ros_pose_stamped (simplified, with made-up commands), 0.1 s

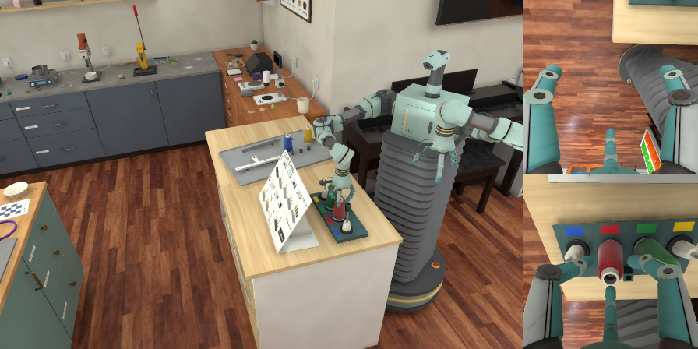R 550 -118 134, 0 0 -100, -90 -44 0, 58, tips 0 -37 147, 32 18 147, -32 18 147. L 404 206 377, 0 0 -100, 0 -100 0, 142, tips 0 82 147, 71 -41 147, -71 -41 147. Base. Camera 1721 605 1232, -57 -59 -57, -70 72 -5
right_pose: {position: {x: 0.5502, y: -0.1179, z: 0.1338}, orientation: {x: -0.849, y: 0.529, z: 0.000, w: 0.002}}
right_gripper: {position: 0.0576}
right_thumb: {thumb_x: 0.0000, thumb_y: -0.0366, thumb_z: 0.1467}
right_index: {index_x: 0.0319, index_y: 0.0181, index_z: 0.1470}
right_middle: {middle_x: -0.0321, middle_y: 0.0185, middle_z: 0.1469}
left_pose: {position: {x: 0.4040, y: 0.2063, z: 0.3771}, orientation: {x: 1.000, y: 0.000, z: -0.001, w: 0.000}}
left_gripper: {position: 0.1421}
left_thumb: {thumb_x: 0.0000, thumb_y: 0.0820, thumb_z: 0.1466}
left_index: {index_x: 0.0711, index_y: -0.0410, index_z: 0.1465}
left_middle: {middle_x: -0.0711, middle_y: -0.0411, middle_z: 0.1465}
base: {forward: 0.0000, left: 0.0000, turn_left: 0.000}

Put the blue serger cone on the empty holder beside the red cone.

right_pose: {position: {x: 0.5425, y: -0.1306, z: 0.1744}, orientation: {x: -0.849, y: 0.529, z: 0.001, w: 0.003}}
right_gripper: {position: 0.0577}
right_thumb: {thumb_x: 0.0000, thumb_y: -0.0367, thumb_z: 0.1467}
right_index: {index_x: 0.0320, index_y: 0.0182, index_z: 0.1469}
right_middle: {middle_x: -0.0319, middle_y: 0.0186, middle_z: 0.1469}
left_pose: {position: {x: 0.4039, y: 0.2065, z: 0.3772}, orientation: {x: 1.000, y: 0.000, z: -0.001, w: 0.000}}
base: {forward: 0.0001, left: 0.0000, turn_left: 0.000}
